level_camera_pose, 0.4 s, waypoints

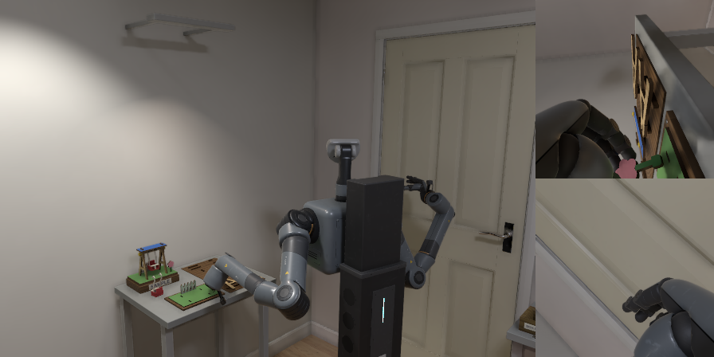R 642 399 2019, -78 -3 63, 62 -20 76, 96, tips 17 -13 122, 29 106 123, 6 107 125, -18 107 121. L -232 725 1664, -60 52 61, -60 21 -77, 17, tips 16 -31 123, 25 -64 125, 6 -64 125, -14 -43 56. Base. Camera 776, 0 18 98, 100 0 0
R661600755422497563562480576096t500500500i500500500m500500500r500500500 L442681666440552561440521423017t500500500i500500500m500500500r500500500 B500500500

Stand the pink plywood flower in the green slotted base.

L442683666441553560442523422002t501487496i499508498m500507497
